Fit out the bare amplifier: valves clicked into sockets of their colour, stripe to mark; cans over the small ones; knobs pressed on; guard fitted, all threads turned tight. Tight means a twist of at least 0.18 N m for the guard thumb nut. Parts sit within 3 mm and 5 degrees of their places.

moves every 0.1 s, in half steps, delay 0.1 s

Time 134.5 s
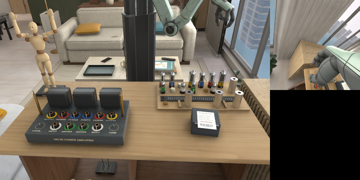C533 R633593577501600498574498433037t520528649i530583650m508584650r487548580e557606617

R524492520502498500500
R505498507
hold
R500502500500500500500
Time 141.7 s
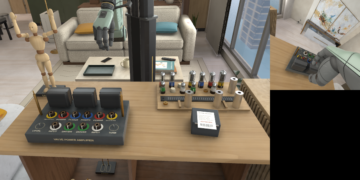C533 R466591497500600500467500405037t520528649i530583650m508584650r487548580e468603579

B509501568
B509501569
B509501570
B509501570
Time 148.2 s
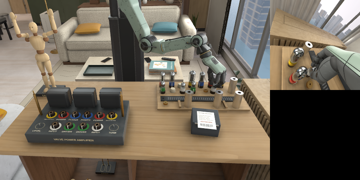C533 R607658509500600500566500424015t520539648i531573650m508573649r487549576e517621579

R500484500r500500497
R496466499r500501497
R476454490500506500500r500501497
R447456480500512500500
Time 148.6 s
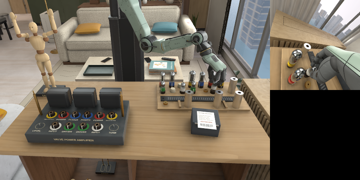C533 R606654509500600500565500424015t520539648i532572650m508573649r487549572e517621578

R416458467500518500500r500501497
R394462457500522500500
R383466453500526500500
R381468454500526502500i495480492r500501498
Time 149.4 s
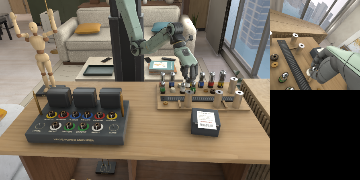C533 R561638491501600500535499407015t519539648i531573650m508573649r487551567e502626577

R379472452500526502500
R379472452500526502500
R381472452500528502500
R381472452500528502500
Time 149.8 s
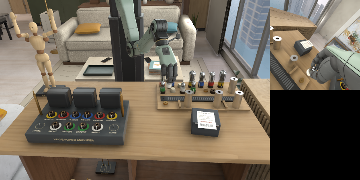C533 R534632481501600500516500401015t519539648i531573650m508573649r487551567e495626573

R378472450500526502500
R378474450500526502500
R381476452498526502500
R381474452498528502500
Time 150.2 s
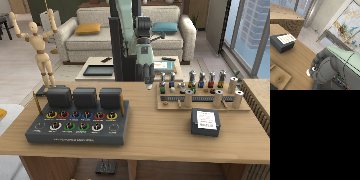C533 R508626471501600500496500400015t519539648i531573650m508573649r487551567e488624566

R379476452500528502500
R379482452500526502500
R379494454500526502500
R379506452498528502500
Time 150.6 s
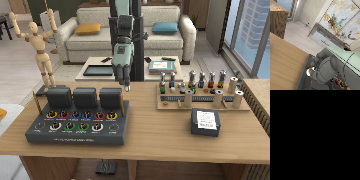C533 R481622461501600500476501403015t519539648i531573650m508573649r487551567e480620557

R381514452498528502500
R381520454500526502500
R381520452498526502500
R381522452498528502500
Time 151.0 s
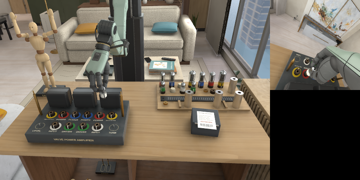C533 R455625451501600501456501410015t519539648i531573650m508573649r487551567e471616551

R381524452498528500500
R381524452498526500500
R381524454498526502500
R383524453496526503500
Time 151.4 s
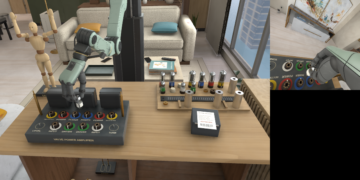C533 R428630441501600501439502421015t519539648i531573650m508573649r487551567e461610544

R392528456496524503500
R403532460498522502500t506538484i496479492
R433536472498516502500
R464538485496508503500
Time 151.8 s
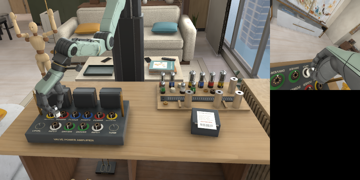C533 R405637432501600501426502433015t520539648i531573650m508573649r487551567e451599535

R489526494
R500508498
hold
hold
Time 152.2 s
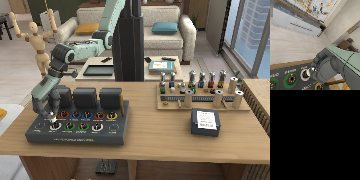C533 R402641431500600500425500434015t520539648i531573650m508573649r487551567e450597534

hold
hold
R502502500
R504504499500502502500
R504506501
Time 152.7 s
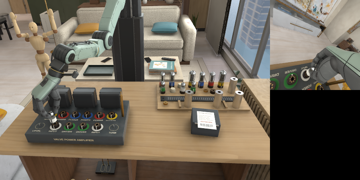C533 R402641431500600500425500434015t520539648i531573650m508573649r487551567e450598535

R502510502500500502500
R500514502
R500514502
R500508500
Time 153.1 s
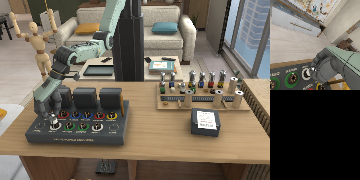C533 R403644431499600500424499435015t520539648i531573650m508573649r487551567e451598535

hold
hold
hold
R500504500
R500510498
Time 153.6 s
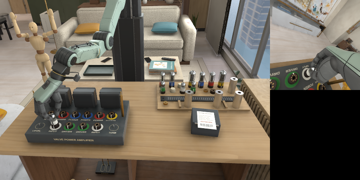C533 R403645431499600500424499435015t520539648i531573650m508573649r487551567e451598535

R500516500
R500520500
R500528500
R500534500
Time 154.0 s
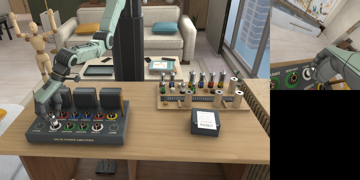C533 R403646431498600499424498435015t520539648i531573650m508573649r487551567e451598535

R500538500t504538483i497480492
R498542500
R498544500
R500546500
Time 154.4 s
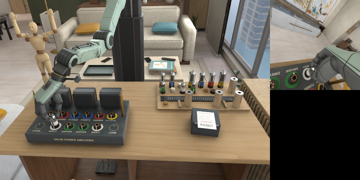C533 R403646431498600498424498435015t519538648i532572650m508573649r487551567e451598535

R500548500
R500546500
R500532500
R500518500
R500506500
R500496500
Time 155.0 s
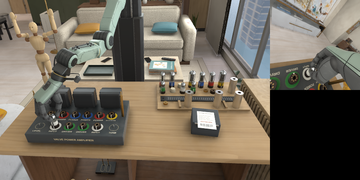C533 R403646431498600499424498435015t520538648i532572650m508573649r487551567e451598535

R500494500
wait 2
R500498500t502520494i498490497m500491497
R500500500t500499500i500499500m500499500
Ri500501500m500501500
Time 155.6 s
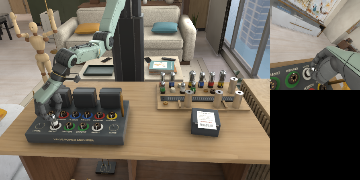C533 R403646431499600500424499435015t520538648i532573650m508573649r487551567e451599535

R500502500
Rt500500499i500501499m500501499
Rm500501500
Rt500496500i500505500m500505500r500500501
Ri499505500m500506500r500498506
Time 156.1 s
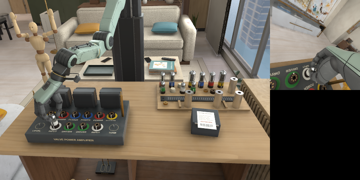C533 R403646431499600500424499435021t520535648i532575650m508575649r487551567e451598535

R500488500t500496500i499505500m500506500r500497507
R502468502t500495500i499506500m500506500r500498507
R517458513500496500500r500499506
R541460531500490500500m500502500r500500505
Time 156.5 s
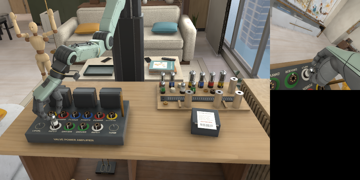C533 R403641431498600500425499434034t520530648i531583650m508583649r487548575e451598535

R560470545502486500500
R574478555502484498500
R581484562502482498500r500500501
R589488570502480500500
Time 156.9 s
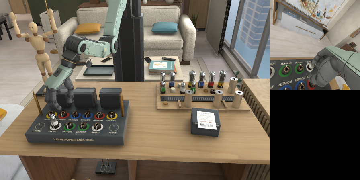C533 R417635441499600499432499427037t519528648i531584650m508585649r487548579e456608542

R598490575502478500500
R603492578502476498500
R603494578502476498500
R603498578504476497500
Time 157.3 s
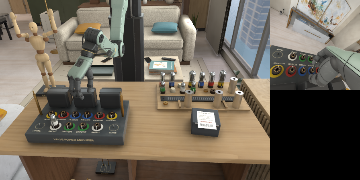C533 R438632457499600498445498416037t519528648i531584650m508585649r487548580e465619556

R603500578504476497500
R603500578502476498500
R603500580502476500500
R603502580504476499500
